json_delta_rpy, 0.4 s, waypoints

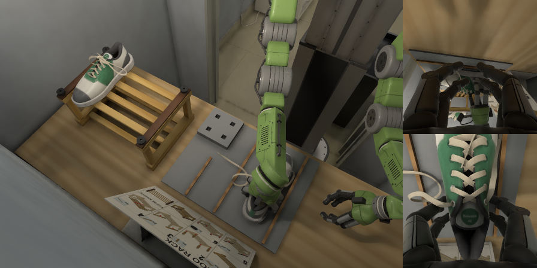R 547 27 63, -11 0 -99, 2 100 0, 70, tips 19 -46 147, 18 40 147, -18 41 146, -18 -44 146. L 477 224 107, 10 -56 -82, 98 18 0, 23, tips 18 19 146, 18 -19 146, -18 -8 147, -18 31 147. Base. Camera 880 50 1024, -39 -30 -87, -55 84 -4

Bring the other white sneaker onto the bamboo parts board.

{"right": {"position": {"x": -0.2, "y": -0.1, "z": -3.7}, "rotation": {"roll": -0.1, "pitch": 1.1, "yaw": -0.1}, "grip": 0.58, "thumb": {"thumb_x": 0.0, "thumb_y": -1.0, "thumb_z": 0.0}, "index": {"index_x": 0.0, "index_y": 1.8, "index_z": 0.1}, "middle": {"middle_x": 0.0, "middle_y": 0.6, "middle_z": 0.5}, "ring": {"ring_x": 0.0, "ring_y": -1.6, "ring_z": 0.1}}, "left": {"position": {"x": 0.6, "y": -0.2, "z": -0.4}, "rotation": {"roll": -0.2, "pitch": 0.1, "yaw": -0.1}, "thumb": {"thumb_x": 0.0, "thumb_y": 0.1, "thumb_z": 0.0}, "index": {"index_x": 0.0, "index_y": -0.1, "index_z": -0.1}, "middle": {"middle_x": 0.0, "middle_y": 0.7, "middle_z": -0.8}, "ring": {"ring_x": 0.0, "ring_y": 0.3, "ring_z": -0.1}}, "base": {"forward": 0.1, "left": -0.1, "turn_left": 0.0}}
